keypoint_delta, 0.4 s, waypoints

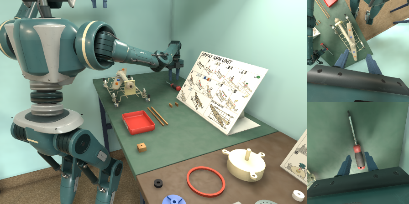R 135 399 1242, 0 100 0, 91 0 41, 41. L -275 -29 1119, -2 100 0, -94 -2 35, 52. Base. Camera 466, 0 42 91, 100 0 0

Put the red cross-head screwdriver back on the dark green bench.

R500437501500501499500501499 L500500500 B500500500
